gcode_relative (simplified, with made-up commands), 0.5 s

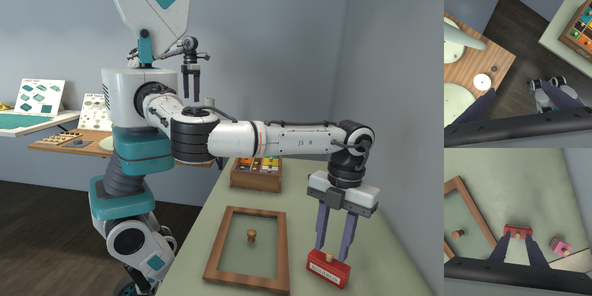R 308 -653 76, -1 0 -100, 31 -95 0, 42. L 359 320 276, 0 0 -100, 0 -100 0, 128. Camera -147 -982 480, 44 84 -32, 89 -46 2

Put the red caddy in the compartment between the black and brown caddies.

T1 G91 G1 X0.1 Y0.0 Z-15.3 A0.0 B0.0 C0.0 S1.6
